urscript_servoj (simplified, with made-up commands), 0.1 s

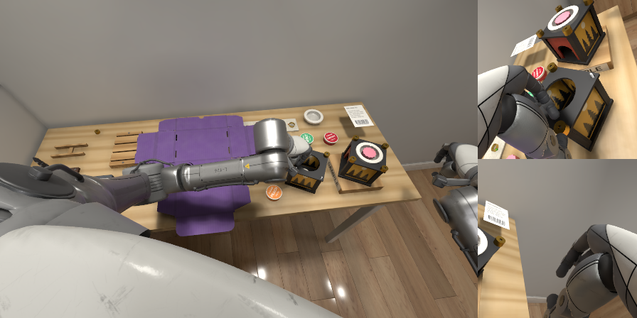R joints 12 43 -22 121 9 -67 42, 625 -335 993, 31 -6 -95, 95 0 31, 14, tips 16 29 122, 18 72 124, 7 47 80, -11 43 71. L joints 26 24 -51 119 16 -81 37, 528 21 911, -1 -1 -100, -85 52 0, 12, tips 17 -31 122, 18 -71 124, 7 -47 80, -11 -44 71. Torso joints 824. Base. Head 24 56. Camera 119 28 1510, 51 23 -83, 40 -92 0
right: servoj([0.2073, 0.7522, -0.3804, 2.1078, 0.1566, -1.1775, 0.7372])
right: rq_move(221)
right: set_thumb([0.016, 0.029, 0.122])
right: set_index([0.018, 0.072, 0.124])
right: set_middle([0.007, 0.047, 0.080])
right: set_ring([-0.011, 0.043, 0.071])
left: servoj([0.4497, 0.4149, -0.8955, 2.0791, 0.2714, -1.4159, 0.6370])
left: rq_move(226)
left: set_thumb([0.017, -0.031, 0.122])
left: set_index([0.018, -0.071, 0.124])
left: set_middle([0.007, -0.047, 0.080])
left: set_ring([-0.011, -0.044, 0.071])
set_torso([0.824])
set_base([0.000, 0.000, 0.0000])
set_head([0.4149, 0.9774])

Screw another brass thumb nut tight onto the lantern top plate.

right: servoj([0.2075, 0.7517, -0.3806, 2.1066, 0.1564, -1.1768, 0.7370])
right: set_thumb([0.016, 0.030, 0.123])
left: servoj([0.3965, 0.2524, -0.9015, 2.0191, -0.0482, -1.6471, 0.9338])
left: rq_move(227)
left: set_ring([-0.011, -0.044, 0.070])
set_base([0.000, 0.000, -0.0001])
set_head([0.4128, 0.9774])
